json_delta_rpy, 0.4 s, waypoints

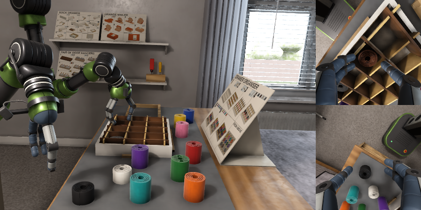R 359 -396 137, -1 0 -100, -60 80 0, 73, tips 0 -45 146, 12 44 146, -12 44 146. L 471 99 83, 1 0 -100, 80 60 1, 58, tips 0 38 145, 12 -38 146, -12 -38 147. Base. Camera 607 -985 415, 1 97 -24, 100 0 4

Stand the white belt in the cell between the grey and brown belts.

{"right": {"position": {"x": 0.0, "y": 0.2, "z": 0.1}, "thumb": {"thumb_x": 0.0, "thumb_y": 0.1, "thumb_z": -0.4}, "index": {"index_x": 0.0, "index_y": 0.5, "index_z": -0.2}, "middle": {"middle_x": 0.0, "middle_y": 0.5, "middle_z": -0.2}}, "left": {"position": {"x": 0.4, "y": 0.2, "z": 14.1}, "grip": 0.47, "thumb": {"thumb_x": 0.0, "thumb_y": 1.2, "thumb_z": 0.5}, "index": {"index_x": 0.0, "index_y": 0.1, "index_z": 0.0}, "middle": {"middle_x": 0.0, "middle_y": 0.1, "middle_z": 0.0}}, "base": {"forward": 0.1, "left": 0.0, "turn_left": 0.0}}
